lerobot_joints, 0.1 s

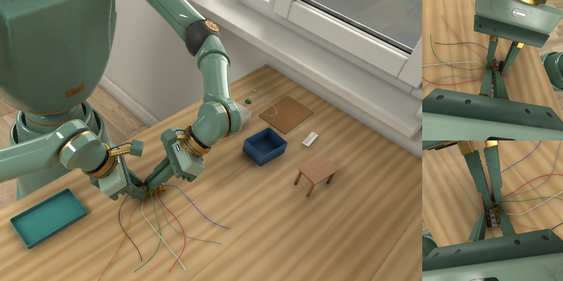R joints 55 36 -47 109 88 -90 -162, 537 -99 16, 25 48 -84, 88 -47 0, 29. L joints 86 4 -73 53 -105 95 -104, 562 -74 41, -31 -56 -77, -88 47 1, 6. Torso joints 206. Camera 938 -432 712, -40 58 -71, 75 65 12
{"right_j1.pos": 55.4, "right_j2.pos": 35.9, "right_j3.pos": -47.3, "right_j4.pos": 109.3, "right_j5.pos": 87.8, "right_j6.pos": -90.3, "right_j7.pos": -162.5, "right_grip.pos": 27, "left_j1.pos": 85.7, "left_j2.pos": 3.6, "left_j3.pos": -73.1, "left_j4.pos": 53.0, "left_j5.pos": -104.5, "left_j6.pos": 94.8, "left_j7.pos": -103.7, "left_grip.pos": 6, "t1.pos": 205.7}

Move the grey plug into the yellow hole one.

{"right_j1.pos": 55.0, "right_j2.pos": 35.4, "right_j3.pos": -47.8, "right_j4.pos": 108.1, "right_j5.pos": 87.2, "right_j6.pos": -90.2, "right_j7.pos": -163.1, "right_grip.pos": 0, "left_j1.pos": 86.8, "left_j2.pos": 3.8, "left_j3.pos": -72.9, "left_j4.pos": 53.3, "left_j5.pos": -104.2, "left_j6.pos": 95.8, "left_j7.pos": -103.5, "left_grip.pos": 0, "t1.pos": 205.1}
